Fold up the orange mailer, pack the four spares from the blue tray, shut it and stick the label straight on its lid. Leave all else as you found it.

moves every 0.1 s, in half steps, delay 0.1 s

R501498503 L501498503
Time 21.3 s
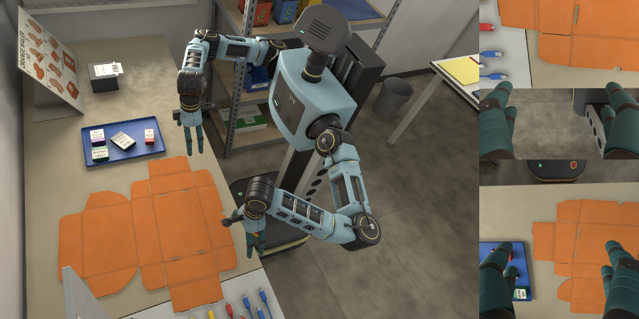C551 R485705432500600500536500407112t519434631i519566631m481566631r481434631e492667507 L534726359500600500465500594112t519566631i519434631m481434631r481566631e607695349

B500503500
B498511499
B497521497
B495532495
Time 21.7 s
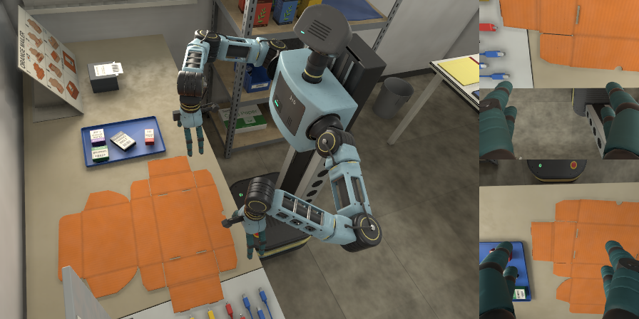C551 R485705431500600500535500406112t519434631i519566631m481566631r481434631e493667505 L535726357500600500465500594112t519566631i519434631m481434631r481566631e607695347

B494541494
B493549494
B492554493
L503500499 B491559492
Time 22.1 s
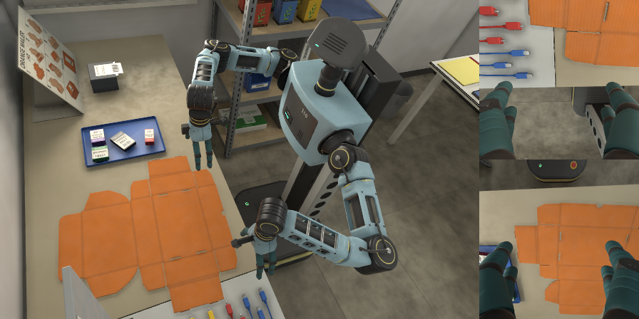C551 R494705416500600500534500406112t519434631i519566631m481566631r481434631e501667492 L542726341500600500467500594112t519566631i519434631m481434631r481566631e613695332

B491561492
R503500502 B491561492
B491559492
B492556492
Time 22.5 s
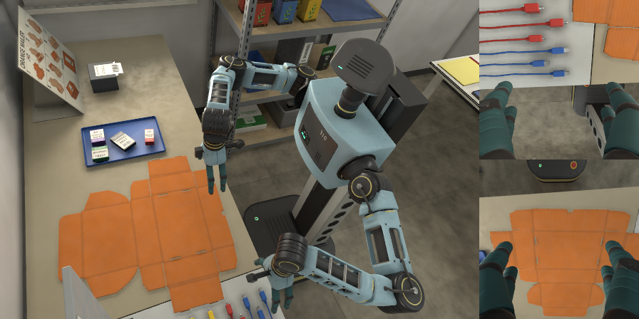C551 R506705395500600500531500405112t519434631i519566631m481566631r481434631e514667472 L552726319500600500469500595112t519566631i519434631m481434631r481566631e622695309

B493550493
B494542495
B495533496
B497523497
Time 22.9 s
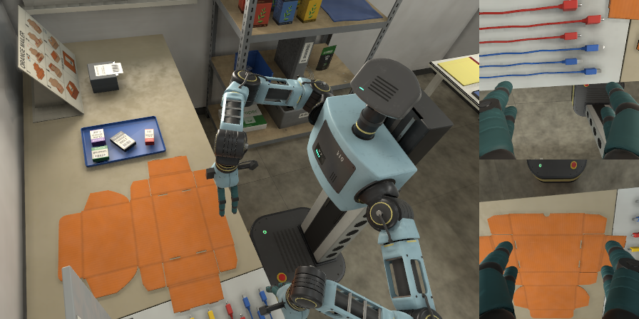C551 R514705377500600500529500404112t519434631i519566631m481566631r481434631e526667452 L559726301500600500471500596112t519566631i519434631m481434631r481566631e630695287

B498513498
hold
hold
hold
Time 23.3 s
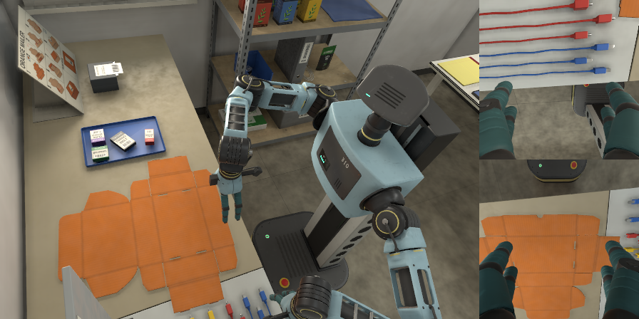C551 R516705375500600500529500404112t519434631i519566631m481566631r481434631e528667449 L560726298500600500471500596112t519566631i519434631m481434631r481566631e631695284

hold
hold
hold
hold
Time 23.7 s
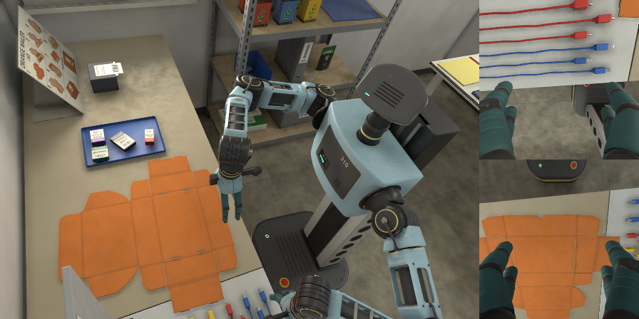C551 R516705375500600500529500404112t519434631i519566631m481566631r481434631e528667449 L560726298500600500471500596112t519566631i519434631m481434631r481566631e632695284

hold
R501496503 L501496503
R502486501e501488498 L502486501e497488501
R502470501e501472498 L502470501e497472501
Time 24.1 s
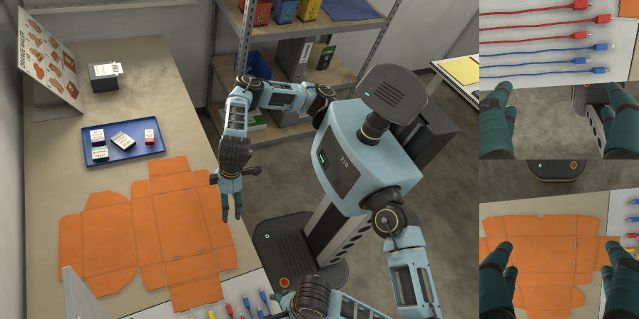C551 R516705375500600500529500404112t519434631i519566631m481566631r481434631e528667449 L560726298500600500471500596112t519566631i519434631m481434631r481566631e631695284

R502452504e501454498 L503452502e497456501
R502438504e502444497 L502436504e495452501
R502432504e502440497 L502430504e493448500
R501434503e502442497 L501434503e493448500
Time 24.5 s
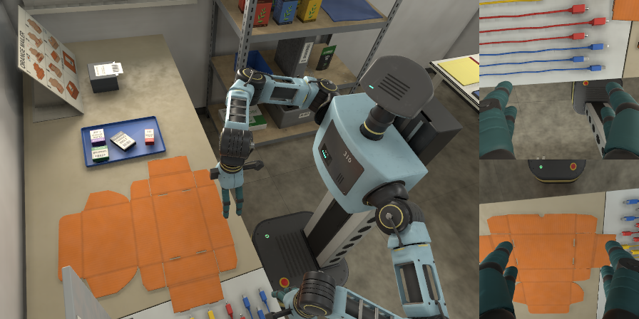C551 R516697375500600500529500404112t519434631i519566631m481566631r481434631e528661449 L560718298500600500471500596112t519566631i519434631m481434631r481566631e631689284

R501444503e502446497 L502444501e497448501
R501450503e499450497 L502450501e498452499
R502450501e499452497 L502450501e500452500
R503446502e499448497 L502446504e499448502
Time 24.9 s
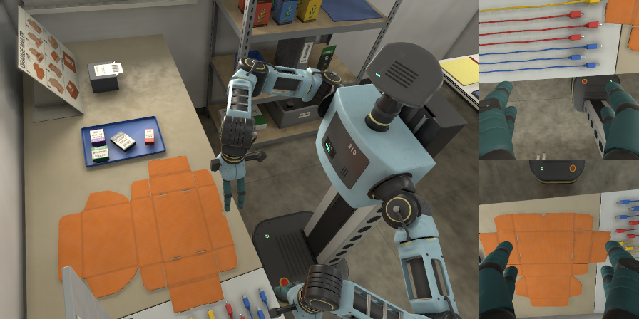C551 R516688375500600500529500404112t519434631i519566631m481566631r481434631e528652449 L560709298500600500471500596112t519566631i519434631m481434631r481566631e631680284

R503442502e499444497 L502442504e497444501
R502438504e501440498 L502438504e497442501
R501442503e501442498 L502442501e497444501
R501452503e500448500 L502452501e502444501
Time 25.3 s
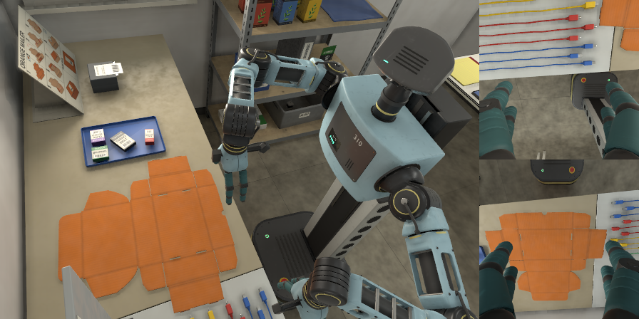C551 R516679375500600500529500404112t519434631i519566631m481566631r481434631e528643449 L560700298500600500471500596112t519566631i519434631m481434631r481566631e631671284

R501468503e498462499 L502468501e502456501
hold
L502492504
hold
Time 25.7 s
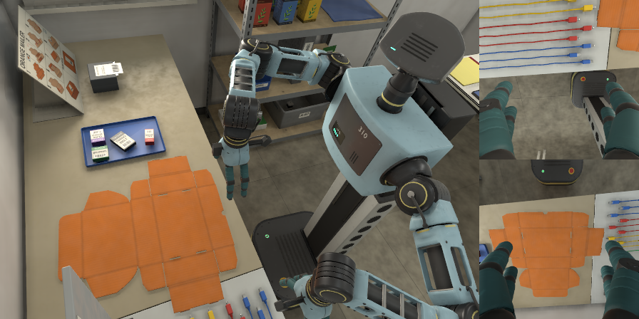C551 R516674375500600500529500404112t519434631i519566631m481566631r481434631e528636449 L560695298500600500471500596112t519566631i519434631m481434631r481566631e632663284

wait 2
R503498502498498499500
R510502494494494494500
R521508480483486485500e497510501
R535514460467476474500e494522510
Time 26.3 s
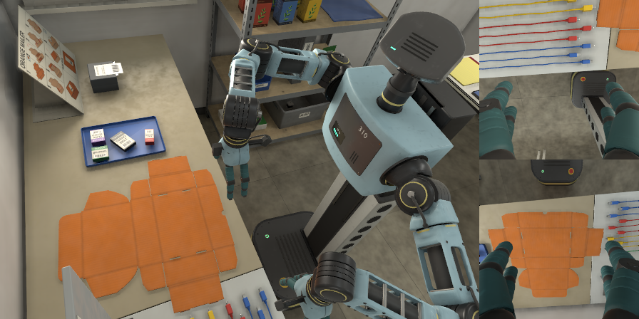C551 R516674374502600499531498405112t519434631i519566631m481566631r481434631e527637449 L560695298500600500471500596112t519566631i519434631m481434631r481566631e632663284

R551512440449466464500e492536518
R564502422429458454500e489548519
R571482407409456449500e489562523
R564454398388462446500e490572533 Le497502501
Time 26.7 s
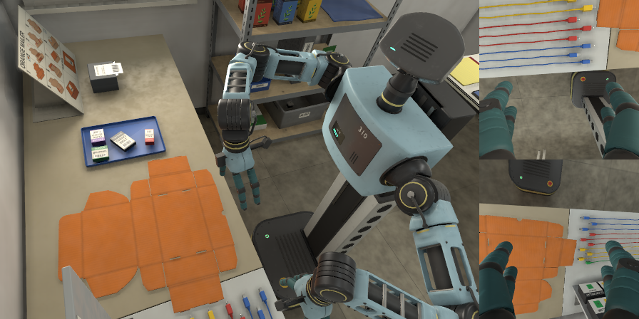C551 R525676363524593474545465418112t519434631i519566631m481566631r481434631e526643452 L560695298500600500471500596112t519566631i519434631m481434631r481566631e632663284

R542420397371478448500e492582542
R501388408359500452500e497590549
R444370430355530459500e503600555
R373374463361562465500e510604559
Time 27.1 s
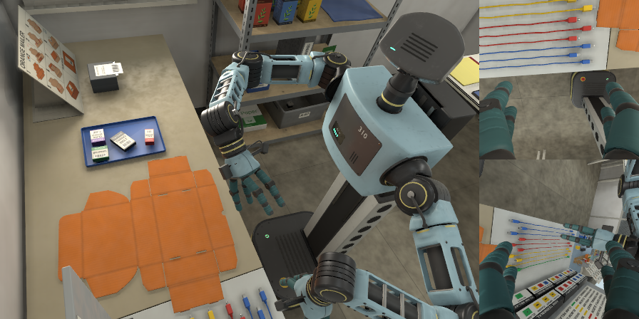C551 R532665347550555433538417460112t519434631i519566631m481566631r481434631e525652456 L560695298500600500471500596112t519566631i519434631m481434631r481566631e632663284

R305404504379596469500e517606563
R249460548410622471500e526604566
R219538593448640470500e535604567
R217618636488646465500e542598566
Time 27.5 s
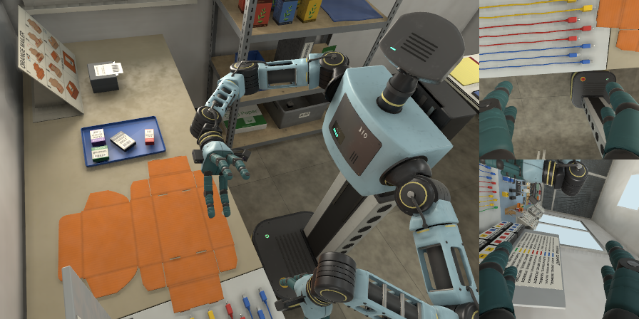C551 R506646343518487402518403516112t519434631i519566631m481566631r481434631e527667466 L560695298500600500471500596112t519566631i519434631m481434631r481566631e632663284

R235680684520642454500e550594566
R263714735541632434500e557588566
R311734772550612418500e561582561
R377742782553588406500e566576557
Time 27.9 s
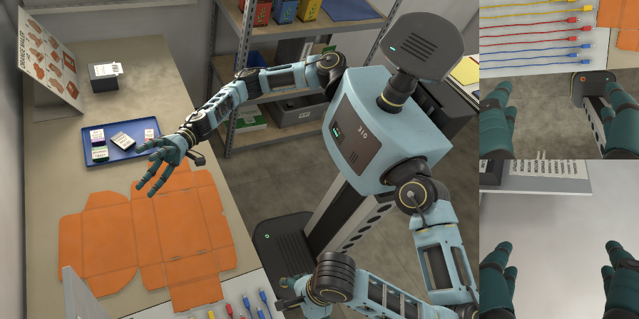C551 R460667369441492420505400506112t519434631i519566631m481566631r481434631e534682477 L560695298500600500471500596112t519566631i519434631m481434631r481566631e632663284

R450736765549560404500e565564552
R509714730543534407500e562552545
R548678688533514415500e554540538
R565636647525500429500e545528531
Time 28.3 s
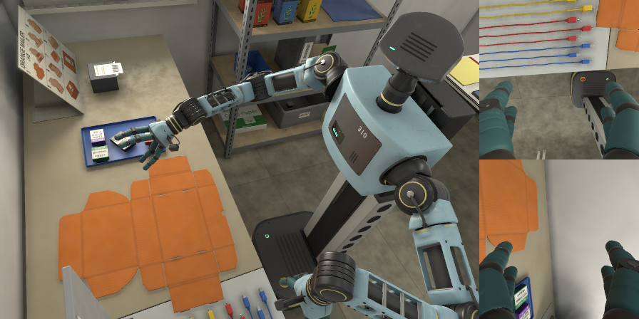C551 R445706412425546453454412487112t519434631i519566631m481566631r481434631e544692487 L560694298500600500471500596112t519566631i519434631m481434631r481566631e632663284

R567598607516494445500e534520525
R554564573510492459500e522512518
R535536543e511506509
hold
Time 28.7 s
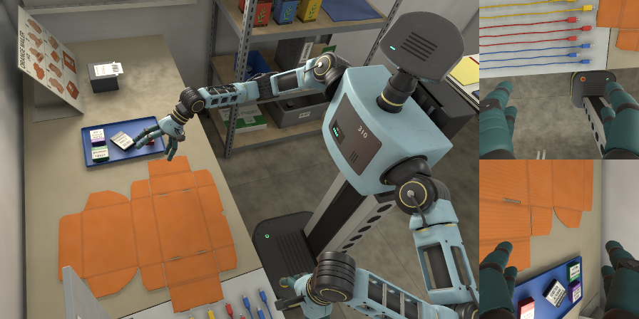C551 R455726432446573459428434478112t519434631i519566631m481566631r481434631e551696492 L560695298500600500471500596112t519566631i519434631m481434631r481566631e632663284

hold
hold
hold
hold
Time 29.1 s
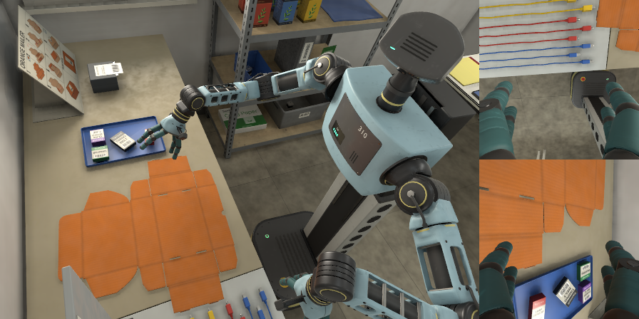C551 R457728435450576459425438477112t519434631i519566631m481566631r481434631e552697493 L560695298500600500471500596112t519566631i519434631m481434631r481566631e632663284

hold
R503498502
hold
R505498503
R503498502
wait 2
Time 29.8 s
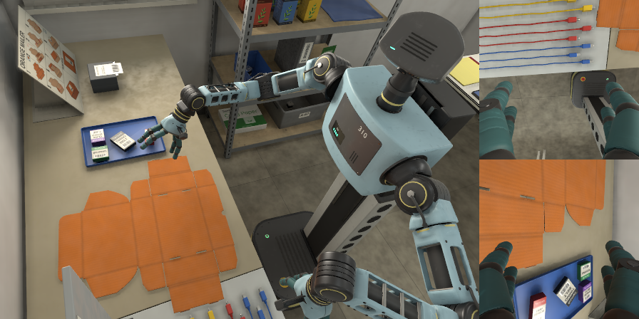C551 R457728435450576459425438477112t519434631i519566631m481566631r481434631e552697493 L560695298500600500471500596112t519566631i519434631m481434631r481566631e632663284

L501500503
L495504513506498501500
L484510532519494507500e495508501
L469516561535488511500e492512502
L454520591554478515500e491522504
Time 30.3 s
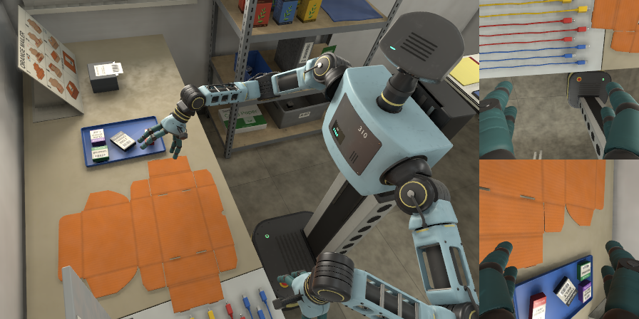C551 R457728435450576459425438477112t519434631i519566631m481566631r481434631e552697493 L558696301498600506470494595112t519566631i519434631m481434631r481566631e631664284

L440514622573468517500e489532507
L426500647595456516500e487542511
L412474662617442510500e487546514
L402444660637428499500e486556520
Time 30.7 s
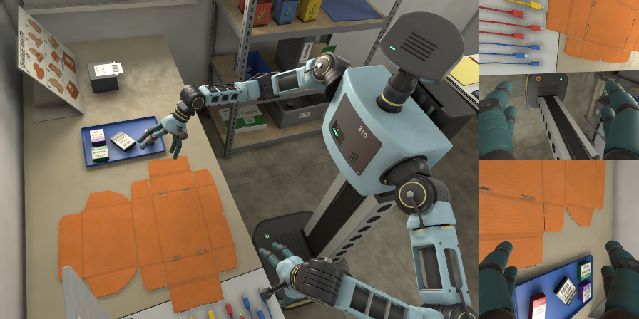C551 R457728435450576459425438477112t519434631i519566631m481566631r481434631e552697493 L548698322486589543456455578112t519566631i519434631m481434631r481566631e629668285

L388412641656414482500e489562523
L374390598673404462500e490568529
L358388537687396442500e491574534
L347408469698394423500e492576542
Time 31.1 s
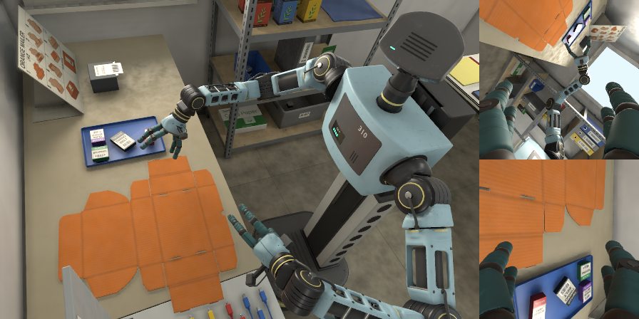C551 R457728435450576459425438477112t519434631i519566631m481566631r481434631e552697493 L529683345460533585429429494112t519566631i519434631m481434631r481566631e626678288

L341454403706396409500e493578547
L347516353705398402500e490576552
L363584330699402401500e485572554
L388636335684406403500
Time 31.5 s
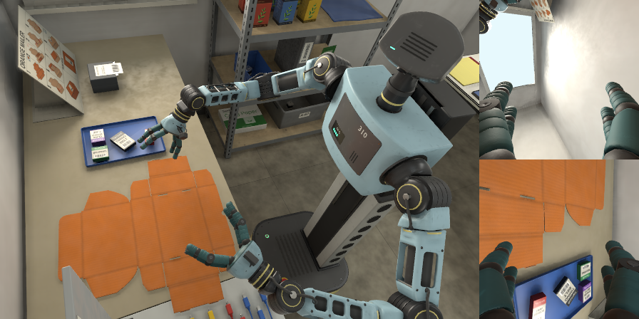C551 R457728435450576459425438477112t519434631i519566631m481566631r481434631e552697493 L502674330417480552444523420112t519566631i519434631m481434631r481566631e625689294

L416672363662412405500
L442680406636422406500e450546550
L464668451611434409500
L481646496591450412500
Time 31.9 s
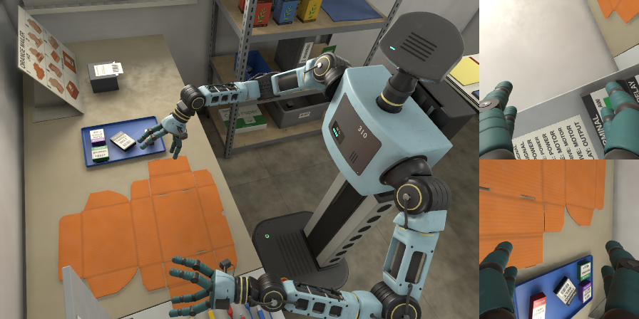C551 R457728435450576459425438477112t519434631i519566631m481566631r481434631e552697493 L487700306400508498508594466112t519566631i519434631m481434631r481566631e620697302

L495620532574464416500e429512538
L505592554560478424500e430504533
L514566568549490431500e434500529
L519544571539498442500
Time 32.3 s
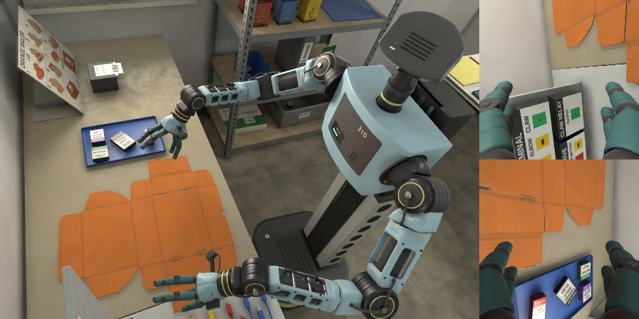C551 R457728435450576459425438477112t519434631i519566631m481566631r481434631e552697493 L486720310416554492553584511112t519566631i519434631m481434631r481566631e609700308

L520528565530502453500
L519516551521504464500
L514508536514504476500
hold
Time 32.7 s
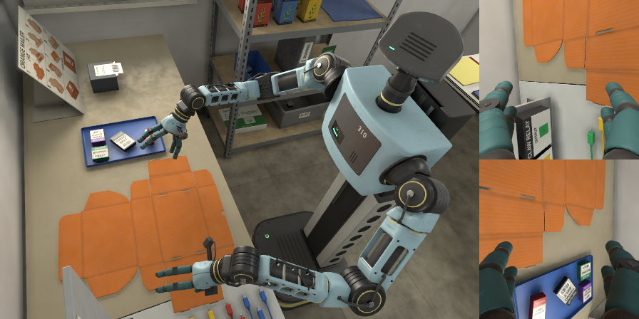C551 R457728435450576459425438477112t519434631i519566631m481566631r481434631e552697493 L489726321433574503572565523112t519566631i519434631m481434631r481566631e602700311

hold
hold
L503498502
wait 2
R468522488t500509500i500491500m500491500r500509500 L468522488t500495500i500505500m500505500r500495500
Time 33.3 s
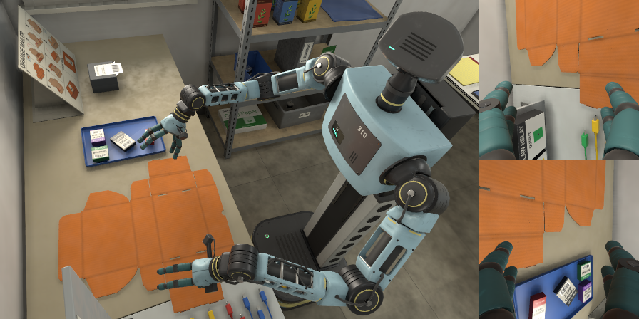C551 R457728435450576459425438477112t519434631i519566631m481566631r481434631e552697493 L490726322436576505575562523112t519566631i519434631m481434631r481566631e600699312

R431544476501500498500t500512500i500488500m500488500r500512500 L433546475
R404566467t500511500i500489500m500489500r500512500 L405566468t500495500i500505500m500505500r500495500
R399570467t500510500i500489500m500489500r500511500 L401570468t500495501i500508502m500508502r500492502
R431552476t500503501i500495501m500495501r500505501 L431550476498500499500t500499500i500501500m500501500r500499500
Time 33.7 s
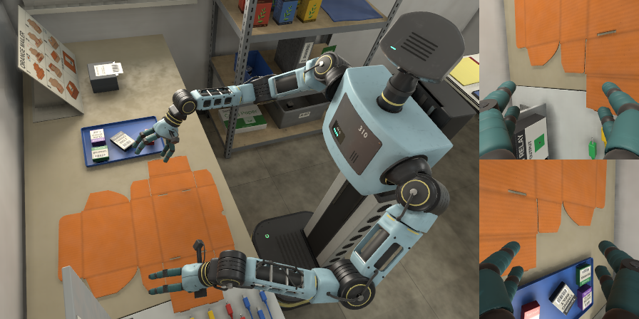C551 R449734433451577459424439477095t519445631i519556631m481556631r481444631e546696485 L481732320436576506575561524106t519561631i519439631m481439631r481561631e593697315

Rt500512501i500482501m500482501r500518501
Rt500502500i500497500m500497500r500503500 L493506496
R502498501t500511500i500484500m500484500r500516500
Rt500497499i500504499m500504499r500496499
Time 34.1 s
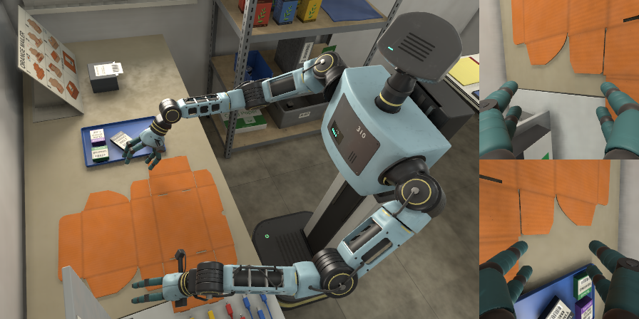C551 R440740430451577459424439476073t519454632i519544633m481544633r481457632e540692475 L472739317436577506576561523103t519560631i519440632m481440632r481560632e584693320

Ri500505499m500505499r500495499
Rr500491499
hold
R492508498 L492508498
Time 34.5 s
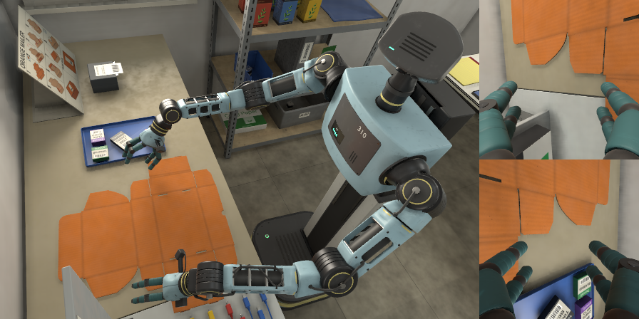C551 R439741430451577459424439476078t519452631i519546632m481546632r481454632e540692475 L472739317436577505576561523104t519560631i519440631m481440631r481560631e584693320

R472530493 L472530493
R466548491 L464548490
R477556491 L475556495
R497544498 L498544499
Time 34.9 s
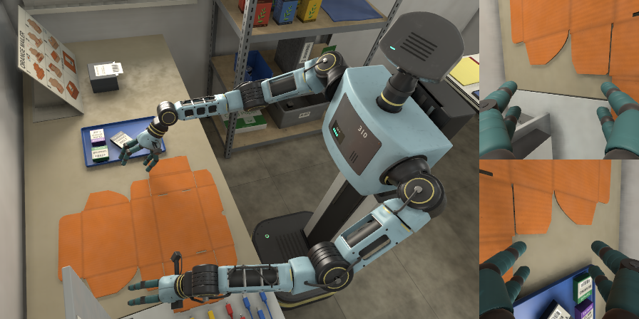C551 R435746429451577459424439476080t519452631i519548631m481548631r481451631e535687466 L468744315436577506576561523104t519560631i519440631m481440631r481560631e577689325

R518524506 L519524507
R537508512 L541510513499498502500
R554506518500498500500 L561508519
R567504520r500494500 L577506527500496500500r500506498
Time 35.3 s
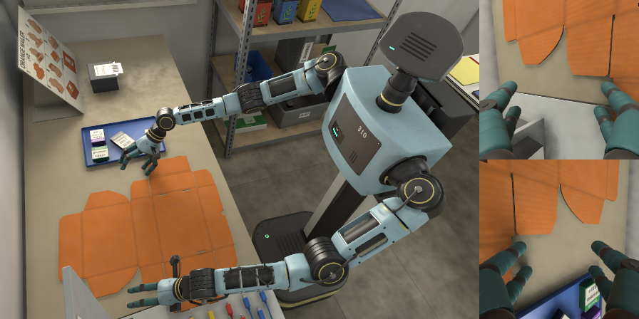C551 R436750429451577459425439476080t519452631i519548631m481548631r481456632e536688467 L469748316436577505576561523104t519560631i519440631m481440631r481555632e579691325

R573504522500496500500r500493499 L589504531r500508498
R575502523500494500500r500491499 L592504533502496501500r500510497
R575502523r500490499 L593504531502496501500r500511497
R576502524498494499500r500489499 L593504531502494501500r500512497
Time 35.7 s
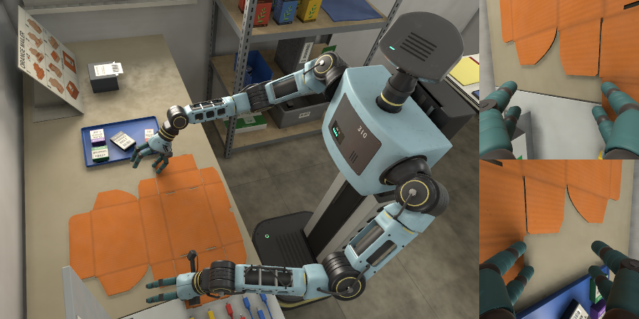C551 R446750432451577459425439475080t519452631i519548631m481548631r481457632e546697479 L482748320436577504575562524104t519560631i519440631m481440631r481554632e594701319

R575504525498494499500r500489499 L592504533r500513497
R574504524498494499500r500488498 L592506533501496498500r500513496
R574504524498494499500r500488498 L590506532501496498500r500514496
R575504523r500487498 L591506530501494498500r500513495
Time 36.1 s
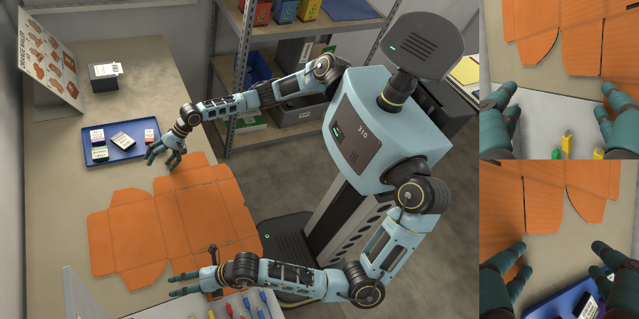C551 R458750436452577457426438473080t519452631i519548631m481548631r481455632e555701489 L496748325435576502574562527104t519560631i519440631m481440631r481557632e608706317

R575506523498494499500r500487498e550496557 L590506532r500514495
R563506518r500487498 L577506527502496501500r500514495
Rr500486498 L550506518r500514495
R517492503r500485498 L521494508r500514495
